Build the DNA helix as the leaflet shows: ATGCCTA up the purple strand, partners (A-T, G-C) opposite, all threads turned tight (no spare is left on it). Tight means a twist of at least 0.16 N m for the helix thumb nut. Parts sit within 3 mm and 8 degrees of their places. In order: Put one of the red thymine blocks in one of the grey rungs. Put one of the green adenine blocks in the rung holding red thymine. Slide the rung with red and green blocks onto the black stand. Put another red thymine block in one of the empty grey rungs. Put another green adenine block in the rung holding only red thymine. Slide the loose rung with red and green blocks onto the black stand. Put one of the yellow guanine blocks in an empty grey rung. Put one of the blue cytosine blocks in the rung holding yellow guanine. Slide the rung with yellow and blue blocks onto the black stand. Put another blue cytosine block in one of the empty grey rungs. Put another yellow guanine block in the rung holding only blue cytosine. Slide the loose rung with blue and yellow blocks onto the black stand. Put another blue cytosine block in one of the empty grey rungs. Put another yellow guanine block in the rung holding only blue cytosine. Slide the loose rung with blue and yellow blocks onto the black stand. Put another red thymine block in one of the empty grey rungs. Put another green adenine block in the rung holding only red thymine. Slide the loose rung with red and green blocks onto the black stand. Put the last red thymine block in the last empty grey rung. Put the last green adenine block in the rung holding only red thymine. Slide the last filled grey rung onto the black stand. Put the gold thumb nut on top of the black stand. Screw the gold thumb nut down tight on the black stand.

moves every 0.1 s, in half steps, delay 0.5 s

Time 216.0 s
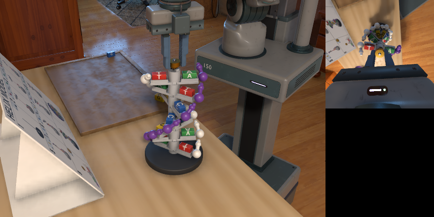C532 R506584433499600500595501531026e587526472

R500486500
R500470500
R503452506
R510438516
R520438535e518470530
R527446548e530470534
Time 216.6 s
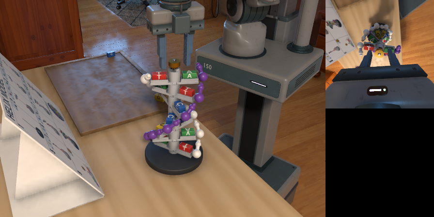C532 R506584433499600500595501531046e587526472

R530462551500498500500e533472535
R525476547e531478532
R514490530
hold
hold
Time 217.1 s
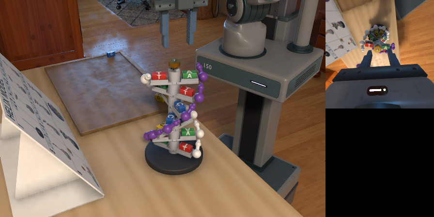C532 R509571437499600500595501531046e588520477

hold
hold
hold
hold
hold
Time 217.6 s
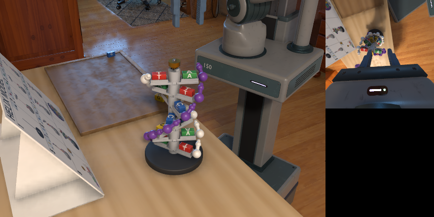C532 R514565446499600500595501532046e594515484

hold
hold
hold
hold
hold
